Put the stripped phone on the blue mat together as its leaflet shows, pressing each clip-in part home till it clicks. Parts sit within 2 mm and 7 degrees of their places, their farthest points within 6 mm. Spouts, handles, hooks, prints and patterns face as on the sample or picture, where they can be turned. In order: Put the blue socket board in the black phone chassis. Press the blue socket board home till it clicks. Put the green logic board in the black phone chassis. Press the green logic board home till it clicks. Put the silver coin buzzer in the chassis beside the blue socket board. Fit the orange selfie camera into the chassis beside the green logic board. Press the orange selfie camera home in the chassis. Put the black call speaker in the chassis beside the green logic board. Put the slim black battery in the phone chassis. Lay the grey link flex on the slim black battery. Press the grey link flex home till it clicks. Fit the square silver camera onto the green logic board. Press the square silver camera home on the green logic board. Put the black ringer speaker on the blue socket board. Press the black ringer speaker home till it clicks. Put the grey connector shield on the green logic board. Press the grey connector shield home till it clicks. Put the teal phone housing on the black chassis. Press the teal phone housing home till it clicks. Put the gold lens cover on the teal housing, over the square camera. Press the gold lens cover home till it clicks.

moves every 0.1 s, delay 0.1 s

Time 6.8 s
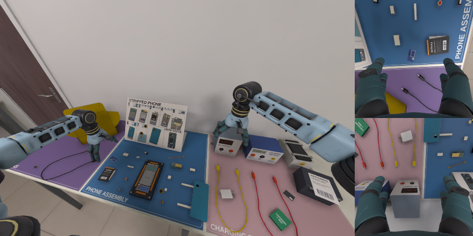C538 R559600347500600500403500525112t519434631i519566631m481566631r481434631e594555280 L400635359504600500462501408111t519566631i519434631m481434631r481566631e384564285

L499500505501513504500e505498509
L500499502e503499505
L500499500500503501500
hold
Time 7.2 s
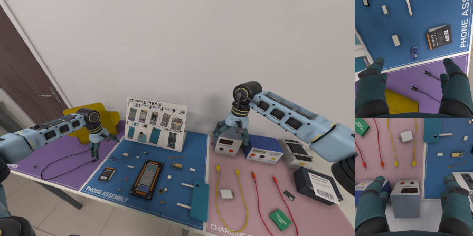C538 R559600347500600500403500525112t519434631i519566631m481566631r481434631e594555280 L400635361500600500451500413111t519566631i519434631m481434631r481566631e385563287

hold
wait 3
L501499498
L502498497
hold
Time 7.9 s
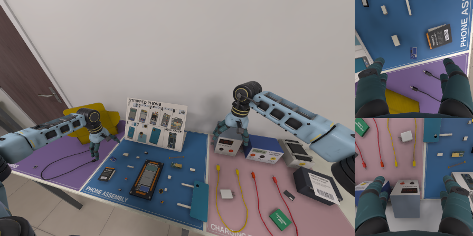C538 R559600347500600500403500525112t519434631i519566631m481566631r481434631e594555280 L400635360500600500451500413111t519566631i519434631m481434631r481566631e385563287

hold
hold
R502501495t500502500i500498500m500498500r500502500 Lt500498500i500503500m500503500r500497500
R505503489500499500500t500512500i500488500m500488500r500512500 Lt500488500i500512500m500512500r500488500
R512509475500497500500 L500500498t500488500i500512500m500512500r500488500
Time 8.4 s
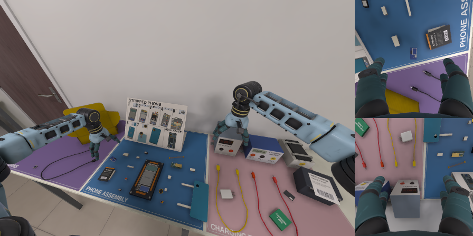C538 R559600347500600500403500525112t519436631i519564631m481564631r481436631e595556279 L400635360500600500451500413111t519564631i519436631m481436631r481564631e385563287

R520515460500495500500t500511500i500489500m500489500r500511500 Lt500489500i500511500m500511500r500489500
R528520445500493500500t500511499i500490499m500490499r500510499 L501501498t500489500i500511500m500511500r500489500
R533524435500492501500t500511497i500489499m500489499r500511499 L501502498t500489497i500511498m500511498r500489498
R536526429499492501500t500511491i500489494m500489494r500511494 L501504498t500489491i500511493m500511493r500489493
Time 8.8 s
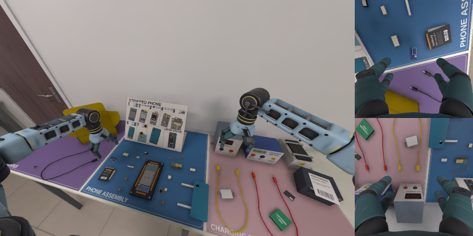C538 R565604336501600501402500520082t519452631i519550631m481550631r481450631e608559269 L400635360500600500451500413081t519548631i519450631m481450631r481550631e385563286

R537528426499491500500t500517483i500487487m500487487r500513487 L501506499t500485484i500513487m500513487r500487487
R536528425499491500500t500515484i500484483m500484483r500516483 L501508499t500485484i500516483m500516483r500484483
R536528425499491500500t500511488i500487485m500487485r500513485 L500510499t500489488i500513486m500513486r500487486
R536528425499491500500t500503496i500491490m500491490r500509490 L500512499t500491492i500509489m500509489r500491489
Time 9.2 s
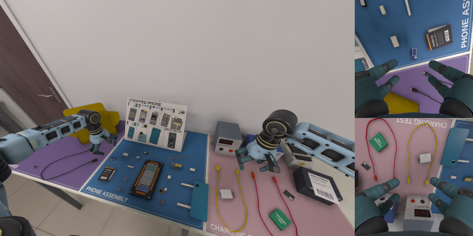C538 R575613315500600501401500511045t519471614i519532618m481532618r481468618e621562248 L400637360500600499451500413045t519530615i519468618m481468618r481532618e385564287

R536528425499491500500t500501498i500497496m500497496r500503496 L501513499t500493496i500508494m500508494r500492494
R537528425499491500500i500500499m500499500r500500499 L501515499t500497498i500507496m500507496r500493496
R536527426499491500500t500503498i500497499m500497499r500503499 L501516499t500498499i500503498m500503498r500497498
R534526430499492500500t500501500i500499499m500499499r500501499 L500516499i500501499m500501499r500499499
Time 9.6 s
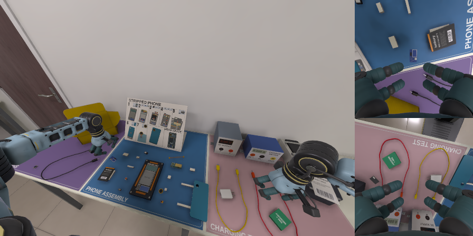C538 R587622292500600501400500501038t519474611i519527612m481527612r481473612e626561223 L400642360500600499451499413029t519522609i519477609m481477609r481523609e386565288

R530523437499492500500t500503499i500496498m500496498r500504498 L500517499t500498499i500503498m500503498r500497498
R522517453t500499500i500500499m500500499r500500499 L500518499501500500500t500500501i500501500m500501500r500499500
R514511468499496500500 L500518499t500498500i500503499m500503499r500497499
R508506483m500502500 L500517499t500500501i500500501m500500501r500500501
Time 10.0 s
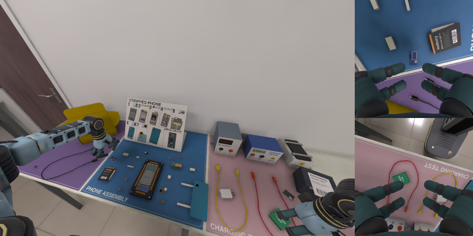C538 R595629275500600501400500494034t519475610i519525610m481525611r481475610e624557204 L400647361500600500451500413026t519521609i519479608m481479608r481521608e387567290

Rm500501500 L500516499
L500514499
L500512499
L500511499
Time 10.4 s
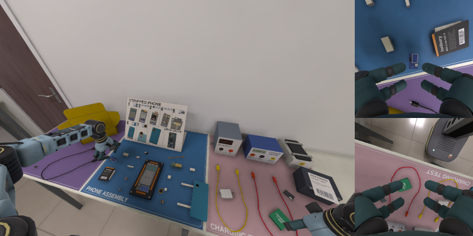C538 R597630272500600500400500493036t519474610i519526610m481526611r481474610e623556202 L400652361500600500451500413026t519521609i519479609m481479609r481521609e388568290

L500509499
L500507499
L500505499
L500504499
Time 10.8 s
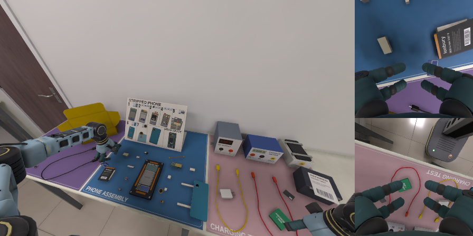C538 R597630272500600500400500493036t519474610i519526610m481526611r481474610e623556202 L400655361500600500451500413026t519521609i519479609m481479609r481521609e388569291

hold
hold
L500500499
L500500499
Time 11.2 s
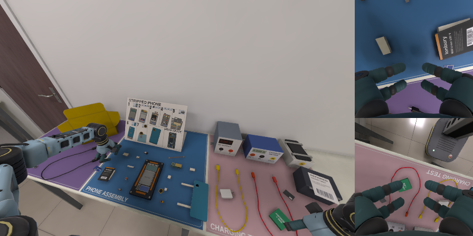C538 R597630272500600500400500493036t519474610i519526610m481526611r481474610e623556202 L400656361500600500451500413026t519521609i519479609m481479609r481521609e389570291

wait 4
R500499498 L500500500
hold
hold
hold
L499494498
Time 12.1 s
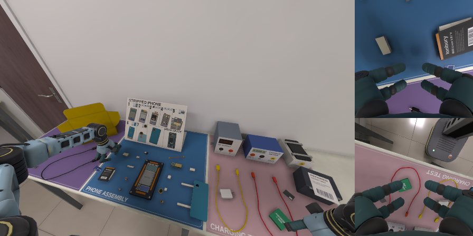C538 R597630272500600500400500493036t519474610i519526610m481526611r481474610e623556202 L400656361500600500451500413026t519521609i519479609m481479609r481521609e389570292

L497487496500499500500
L489479487500498500500
L479474477500496500500
L467480466500494500500
